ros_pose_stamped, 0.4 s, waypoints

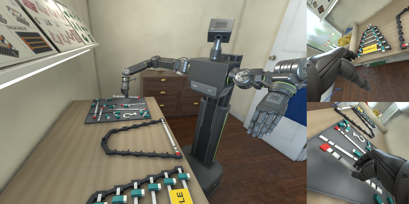R 422 -510 59, 0 0 -100, 60 80 0, 9, tips 13 27 105, 20 49 106, 5 49 105, -8 34 53, -18 33 48. L 436 399 270, 0 0 -100, -100 0 0, 81, tips 13 10 103, 18 -89 104, 3 -90 105, -11 -90 102, -24 -88 86. Base. Camera 948 475 523, -58 -70 -42, -78 63 4
right_pose: {position: {x: 0.4218, y: -0.5096, z: 0.0591}, orientation: {x: 0.315, y: 0.949, z: -0.002, w: 0.000}}
right_gripper: {position: 0.0091}
right_thumb: {thumb_x: 0.0126, thumb_y: 0.0270, thumb_z: 0.1045}
right_index: {index_x: 0.0197, index_y: 0.0488, index_z: 0.1058}
right_middle: {middle_x: 0.0049, middle_y: 0.0486, middle_z: 0.1053}
right_ring: {ring_x: -0.0083, ring_y: 0.0343, ring_z: 0.0532}
right_little: {little_x: -0.0183, little_y: 0.0329, little_z: 0.0482}
left_pose: {position: {x: 0.4365, y: 0.3990, z: 0.2702}, orientation: {x: 0.707, y: -0.707, z: -0.001, w: 0.001}}
left_gripper: {position: 0.0806}
left_thumb: {thumb_x: 0.0126, thumb_y: 0.0104, thumb_z: 0.1033}
left_index: {index_x: 0.0177, index_y: -0.0891, index_z: 0.1042}
left_middle: {middle_x: 0.0033, middle_y: -0.0896, middle_z: 0.1052}
left_ring: {ring_x: -0.0105, ring_y: -0.0901, ring_z: 0.1021}
left_little: {little_x: -0.0237, little_y: -0.0879, little_z: 0.0857}
base: {forward: 0.0000, left: 0.0000, turn_left: 0.000}

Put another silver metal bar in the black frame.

right_pose: {position: {x: 0.4870, y: -0.3593, z: 0.0663}, orientation: {x: 0.521, y: 0.853, z: 0.000, w: 0.001}}
right_gripper: {position: 0.0000}
right_thumb: {thumb_x: 0.0128, thumb_y: 0.0306, thumb_z: 0.1038}
right_index: {index_x: 0.0199, index_y: 0.0461, index_z: 0.1058}
right_middle: {middle_x: 0.0053, middle_y: 0.0471, middle_z: 0.1048}
right_ring: {ring_x: -0.0083, ring_y: 0.0344, ring_z: 0.0531}
right_little: {little_x: -0.0181, little_y: 0.0329, little_z: 0.0481}
left_pose: {position: {x: 0.4370, y: 0.3994, z: 0.2698}, orientation: {x: 0.707, y: -0.707, z: 0.000, w: 0.001}}
base: {forward: 0.0000, left: -0.0002, turn_left: 0.000}
